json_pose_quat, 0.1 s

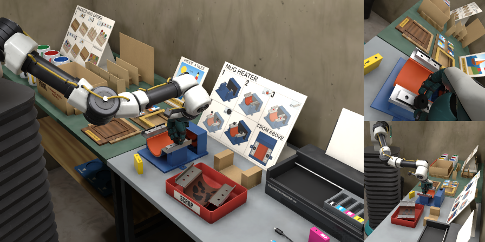R 409 -516 109, 1 0 -100, 42 91 0, 27, tips 15 26 124, 23 68 125, 7 68 125, -10 40 66, -21 39 59. Base. Camera -769 -1297 952, 74 48 -48, 54 -84 0
{"arm": {"position": [0.409, -0.516, 0.109], "rotation": [0.006, 0.216, 0.976, 0.000], "gripper": 0.027, "thumb": [0.015, 0.026, 0.124], "index": [0.023, 0.068, 0.125], "middle": [0.007, 0.068, 0.125], "ring": [-0.010, 0.040, 0.066], "little": [-0.021, 0.039, 0.059]}, "base": [0.000, 0.000, 0.000]}

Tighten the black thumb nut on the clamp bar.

{"arm": {"position": [0.410, -0.514, 0.109], "rotation": [-0.001, 0.079, 0.997, 0.000], "gripper": 0.020, "thumb": [0.015, 0.035, 0.122], "index": [0.023, 0.065, 0.124], "middle": [0.006, 0.064, 0.123], "ring": [-0.010, 0.040, 0.065], "little": [-0.021, 0.039, 0.058]}}
